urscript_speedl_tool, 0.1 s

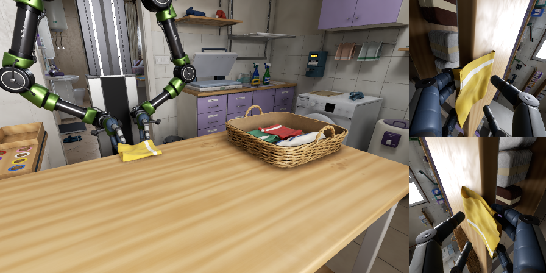R -343 358 816, 60 52 -61, -28 85 45, 45, tips 0 -32 146, 12 31 146, -12 30 147. L -257 356 870, 30 53 -79, 28 -85 -45, 46, tips 0 32 146, 12 -31 146, -12 -31 146. Base. Camera 1263, 0 36 93, 100 0 0

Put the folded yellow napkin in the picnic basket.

speedl(in_tool([-0.003, 0.010, 0.002, 0.00, 0.00, 0.00]), a=5) # right
rq_move(183) # right
set_thumb([0.000, 0.000, 0.000]) # right
set_index([0.000, 0.000, 0.000]) # right
set_middle([0.000, 0.000, 0.000]) # right
speedl(in_tool([0.000, -0.012, -0.001, 0.00, 0.00, 0.00]), a=5) # left
rq_move(183) # left
set_thumb([0.000, 0.000, 0.000]) # left
set_index([0.000, 0.000, 0.000]) # left
set_middle([0.000, 0.000, 0.000]) # left
set_base([0.000, 0.000, 0.00])
